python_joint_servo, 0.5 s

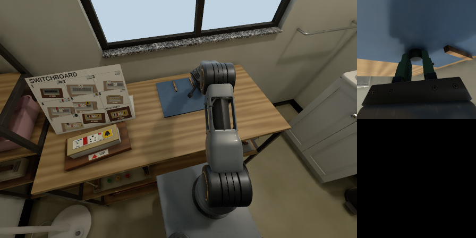R joints 13 57 75 -32 30 -119, 657 -187 32, 29 -34 -90, 75 66 -1, 25. Torso joints 496. Base. Camera 9 148 713, 55 -15 -82, -26 -97 0
arm.servo_j([0.223, 0.999, 1.307, -0.563, 0.527, -2.072])
arm.gripper.move(0.025)
torso.move(0.496)
base.move(0.000, 0.000, 0.000)

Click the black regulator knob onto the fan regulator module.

arm.servo_j([0.192, 0.892, 1.414, -0.576, 0.539, -2.034])
arm.gripper.move(0.016)
